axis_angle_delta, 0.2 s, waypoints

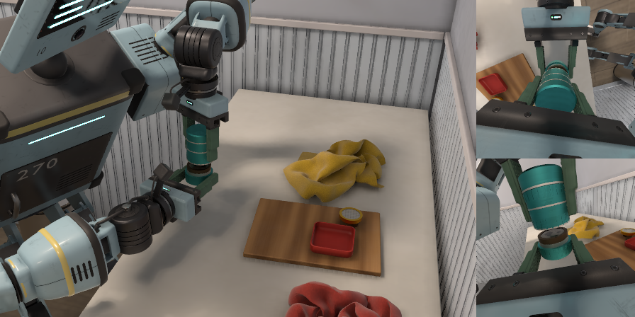R 404 155 135, -22 98 0, 98 22 1, 55. L 407 158 196, -1 -1 -100, -100 3 1, 56. Base. Camera 1110 -457 719, -60 62 -50, 71 70 1

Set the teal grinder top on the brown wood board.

right position: 0.0 0.0 0.0; gripper: 4.4
left position: 1.8 2.6 0.8; rotation: 0.00 0.00 -1.00 2.0; gripper: 4.5
base: 0.0 0.0 0.0
